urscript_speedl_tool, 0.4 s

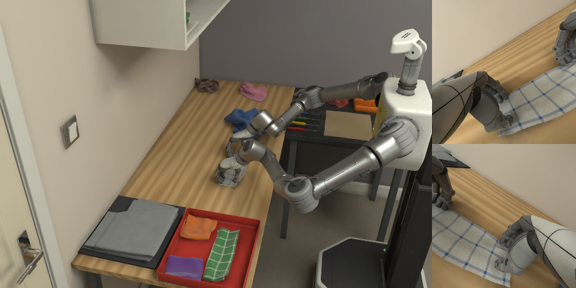R 104 1177 1786, -5 99 -11, -97 -2 24, 35, tips 14 25 134, 25 76 135, 6 76 135, -11 77 131. L 59 1177 1601, 2 99 12, 97 2 -25, 35, tips 14 -25 134, 25 -77 135, 7 -77 135, -11 -77 131. Base. Camera 1195, 0 53 85, 100 0 0

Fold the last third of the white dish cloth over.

speedl(in_tool([0.003, -0.005, 0.001, 0.00, 0.00, 0.00]), a=5) # right
rq_move(167) # right
set_thumb([0.000, 0.000, 0.000]) # right
set_index([0.000, 0.000, 0.000]) # right
set_middle([0.000, 0.003, 0.001]) # right
set_ring([0.000, 0.000, 0.000]) # right
speedl(in_tool([-0.003, 0.004, 0.002, 0.00, 0.00, 0.00]), a=5) # left
rq_move(167) # left
set_thumb([0.000, 0.000, 0.000]) # left
set_index([0.000, 0.000, 0.000]) # left
set_middle([0.000, 0.000, 0.000]) # left
set_ring([0.000, 0.000, 0.000]) # left
set_base([0.000, 0.000, 0.000])
